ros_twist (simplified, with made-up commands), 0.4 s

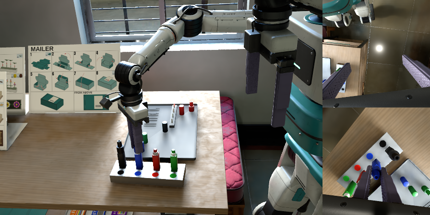R 575 -120 899, 0 0 -100, 33 -94 1, 21. L 310 208 1200, 0 0 -100, 0 100 0, 128. Base. Camera 599 831 1591, -10 -86 -51, -99 16 -7

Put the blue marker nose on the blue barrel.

right_twist: {linear: {x: 0.000, y: 0.000, z: 0.000}, angular: {x: -0.01, y: 0.00, z: -1.53}}
right_gripper: {position: 0.001}
left_twist: {linear: {x: 0.000, y: 0.000, z: 0.000}, angular: {x: 0.00, y: 0.00, z: 0.00}}
left_gripper: {position: 0.128}
cmd_vel: {linear: {x: 0.000, y: 0.000}, angular: {z: 0.000}}
